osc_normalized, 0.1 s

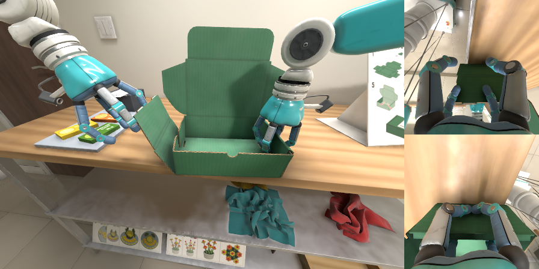R 470 -94 32, 0 1 -100, -84 53 1, 13, tips 0 -9 120, 9 0 119, 0 17 120, -16 0 120. L 373 217 108, 10 -45 -89, 56 77 -32, 70, tips 0 42 123, 41 0 123, 0 -42 123, -41 0 123. Base. Head 12 32. Camera 164 19 237, 83 18 -53, 21 -98 0

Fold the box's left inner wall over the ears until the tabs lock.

[0.000, 0.000, 0.000, 0.000, 0.000, 0.000, 1.00, 0.000, 0.012, -0.006, -0.006, 0.000, -0.006, 0.000, -0.013, -0.005, 0.019, 0.000, -0.006, 0.053, -0.082, 0.033, 0.121, 0.027, 0.000, -0.11, 0.000, 0.000, 0.000, 0.000, 0.000, 0.000, 0.000, 0.000, 0.000, 0.000, 0.000, 0.000, 0.000, 0.000, 0.000, 0.000, 0.000]
